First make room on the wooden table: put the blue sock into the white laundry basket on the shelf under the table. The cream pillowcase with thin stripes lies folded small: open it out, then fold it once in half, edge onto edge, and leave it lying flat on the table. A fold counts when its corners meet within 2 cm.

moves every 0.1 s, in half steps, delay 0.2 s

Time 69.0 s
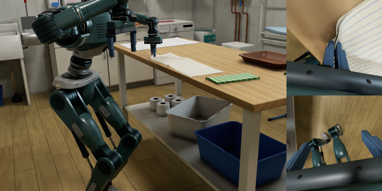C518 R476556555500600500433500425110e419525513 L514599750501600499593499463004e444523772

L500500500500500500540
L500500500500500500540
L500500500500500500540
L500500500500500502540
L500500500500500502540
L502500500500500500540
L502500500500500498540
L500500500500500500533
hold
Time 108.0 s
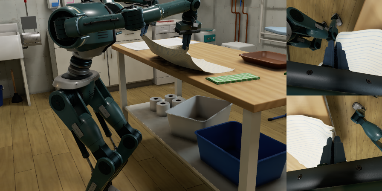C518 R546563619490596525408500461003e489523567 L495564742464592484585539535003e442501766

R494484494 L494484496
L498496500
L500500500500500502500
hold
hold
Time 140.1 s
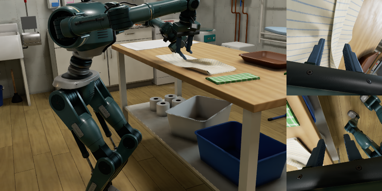C518 R540562589490596526408500461040e477521545 L564591701559577525571436530040e505540758

L502504504
hold
hold
L504502500
L510506502
L516506504
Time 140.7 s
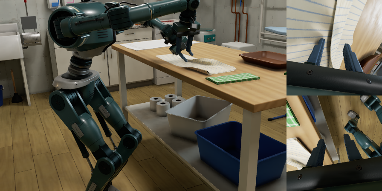C518 R540562589490596526408500461040e477521545 L565594704559577525571436530040e503540759

L518502504
L516502504
L512502502
L508502502
hold
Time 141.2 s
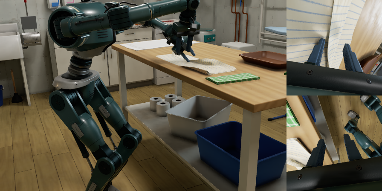C518 R540562589490596526408500461040e477521545 L569595705559577525571436530040e504540758

hold
hold
L496508498500500500460
L492514496
L490518496
L492514498
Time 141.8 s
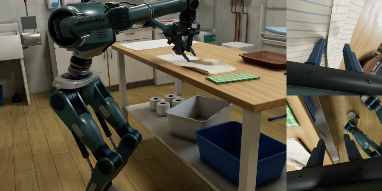C518 R540562589490596526408500461040e477521545 L569595705559577525571436530038e504541758

L496510498
L498506500
hold
hold
hold
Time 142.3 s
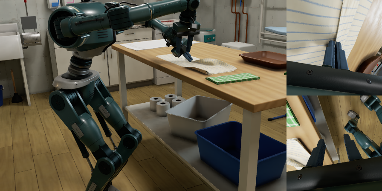C518 R540562589490596526408500461040e477521545 L567598704559577525571436530002e504541758

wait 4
L502488500496500508500
L504476500492500516500
L508472502492500520500
L512470504492500520500
L516472506490500522500
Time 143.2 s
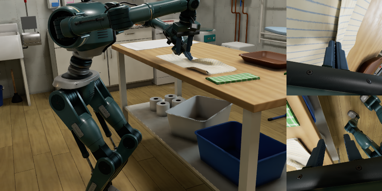C518 R540562589490596526408500461040e477521545 L568595704554581523574441532002e504540758

L518474508488500522500
L522476508488500522500
L524480508490500524500
L526486510490500526500
L526492510488500526500
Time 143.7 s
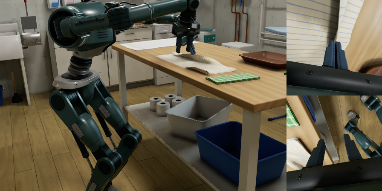C518 R540562589490596526408500461040e477521545 L572588706536592515585461537002e506538757

L528498512488500526500
L528504512488500526500
L526510510488500526500
L524516510488502526500
L520524508488502526500
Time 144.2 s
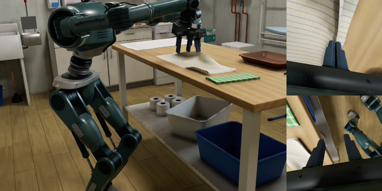C518 R540562589490596525408500461040e477521545 L580586709511599504591488539002e513539751

L514528506490500524500
L510526506492498520500
L508520504494500514500
L504510502
hold
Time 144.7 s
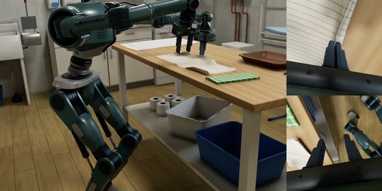C518 R540562589490596525408500461040e477521545 L584593711487599494591514539002e521542741

hold
hold
hold
L506502502498500502528
L510502504
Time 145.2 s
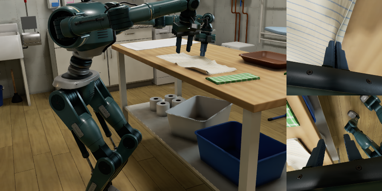C518 R540562589490596526408500461040e477521545 L585594711484599493591517538002e522542739

L512502504500500500500
L510498504
L506478502
L502456498
L496446476502500496500
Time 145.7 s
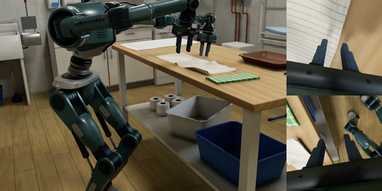C518 R540562589490596526408500461040e477521545 L587593712484598493591518538030e523542737

L491450452504500492500
L487468430506500488500
L485484412506500486500e504494494
L483492404508500486500
L485494404508500484500
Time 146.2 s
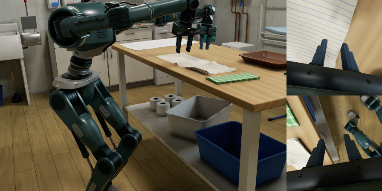C518 R540562589490596525408500461040e477521545 L585582700491600496592510539030e524539737

L485496404506500484500
L485498406506500486500
L487504404506500486500
L489508404506500486500
L491514406506500486500
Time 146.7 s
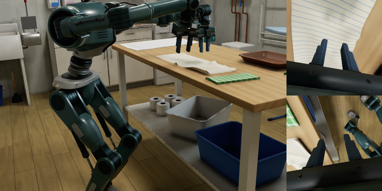C518 R540562589490596525408500461040e477521545 L581580673506600503592493539030e528539729

L491516408506500486500
L491516414506500486500
L493514424504500488500
L493512438504500490500
L496510456
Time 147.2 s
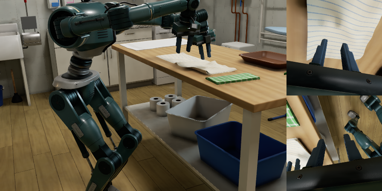C518 R540562589490596525408500461040e477521545 L578584648520598508590479538030e533540712

L498504476500500496500
L500502494500500498500
hold
hold
L504518498
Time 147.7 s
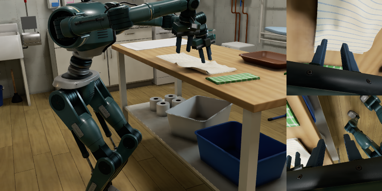C518 R540562589490596525408500461040e477521545 L578586640524597510589474538030e535541703

L508534494
L506536492
L500528492
L492520492
L486514492
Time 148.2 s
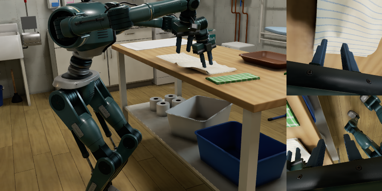C518 R540562589490596526408500461040e477521545 L579592638524597510589474538030e534543702

L482512492
L482512492
L484512492
L486514494
L492510498
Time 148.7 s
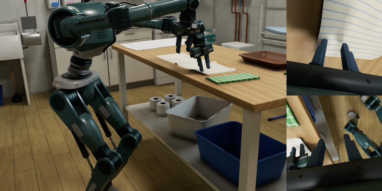C518 R540562589490596526408500461040e477521545 L575596636524597510589474538030e534546702

L498500500
L500480500
L498460502
L492450508
L488450514
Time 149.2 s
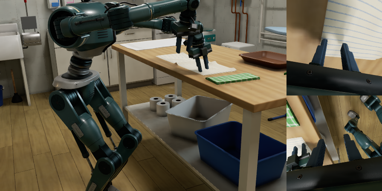C518 R540562589490596526408500461040e477521545 L573595636524597509589474538030e534546701

L488456516
L488468514
L494482508
hold
hold
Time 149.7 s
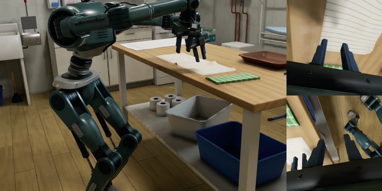C518 R540562589490596526408500461040e477521545 L570583639524597509589474538030e534541705

hold
L510500520498500504488
L524498544496500508500
L537496564496500510500
L543496574494500512500
L547498582494500514500
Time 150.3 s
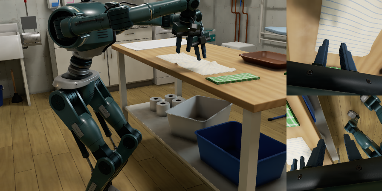C518 R540562589490596526408500461040e477521545 L573583644521597508590478538020e534540709

L549500583494500514500
L549506583494500514500
L549514583494500512500
L547520576494500510500
L539522566496500508500
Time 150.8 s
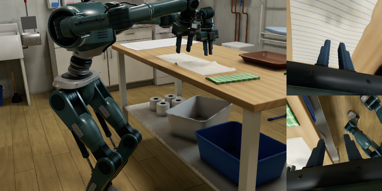C518 R540562589490596526408500461040e477521545 L586583666508600503592492539018e531540720

L529524550498500506500
L518526532498500504500
L512526516
L506528508
L502530502
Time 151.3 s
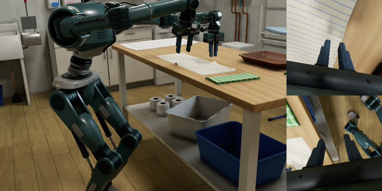C518 R540562589490596526408500461040e477521545 L595589682500600499592501539018e531541722

L500530502
L500530500
L500526500
L500516500
L500502500
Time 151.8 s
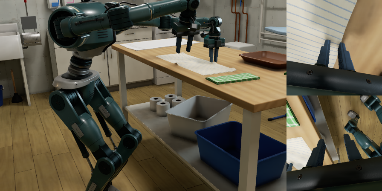C518 R540562589490596526408500461040e477521545 L596598684500600499592500539018e530544721

L500474500
L496450500
L470440506
L440446515
L416462521
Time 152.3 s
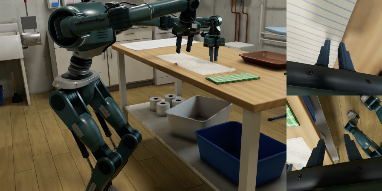C518 R540562589490596526408500461040e477521545 L596594684500600499592500539018e530542722

L400478521
L392492523
L394502523
L398510521
L408514519
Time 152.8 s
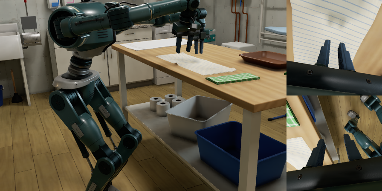C518 R540562589490596526408500461040e477521545 L573585689501600499592499539018e520540743

L430520515502500502500
L450524511
L470528506
L486528502
L494530502
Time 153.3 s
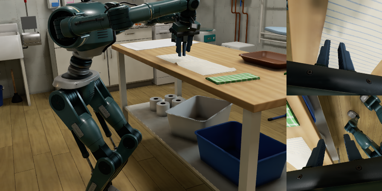C518 R540562589490596526408500461040e477521545 L551589693501600500592499539018e508539755

L498532500
L500532500
L500528500
L500516500
L500502500
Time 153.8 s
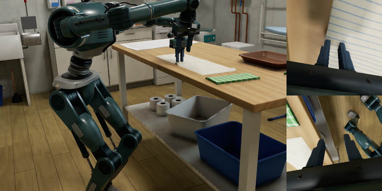C518 R540562589490596526408500461040e477521545 L549598694500600500592500539018e507540756

L500480500
L500458500
L494442500
L486434500
L468432498
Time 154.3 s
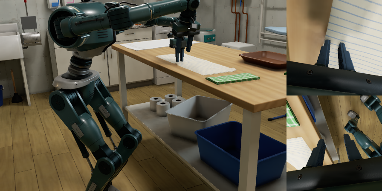C518 R540562589490596526408500461040e477521545 L549595694500600500592500539018e507540756

L454434496
L450440497
L452450497
L462462496
L472472498
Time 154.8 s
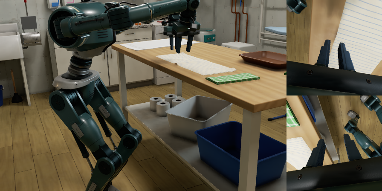C518 R540562589490596526408500461040e477521545 L540577693501600499592500539018e504536759

L484486498
hold
hold
L502500500
L498498504500500500540
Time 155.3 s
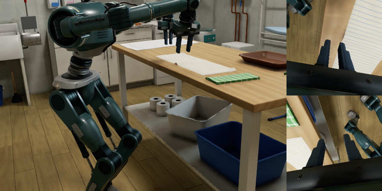C518 R540562589490596526408500461040e477521545 L533571692500600499592500539018e503534760

L490488518500500500540
L478476534500500500540
L470468546500500500540
L467464552
L472468546
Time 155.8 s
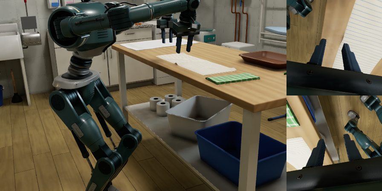C518 R540562589490596526408500461040e477521545 L531568696500600499592500539039e499533762

L480478534
L488488518
hold
hold
hold
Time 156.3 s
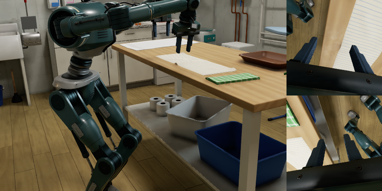C518 R540562589490596526408500461040e477521545 L525561707500600499592500539070e487529768

hold
hold
hold
hold
hold
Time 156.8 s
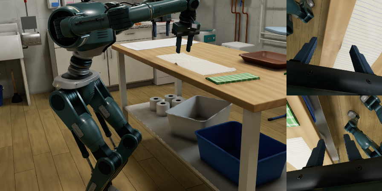C518 R540562589490596526408500461040e477521545 L525561707500600500592500539070e487529768

hold
hold
hold
hold
hold
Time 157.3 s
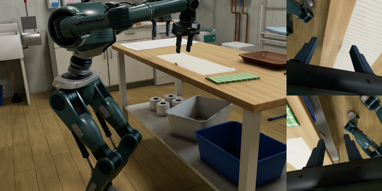C518 R540562589490596526408500461040e477521545 L525561707500600500592500539070e487529768

done
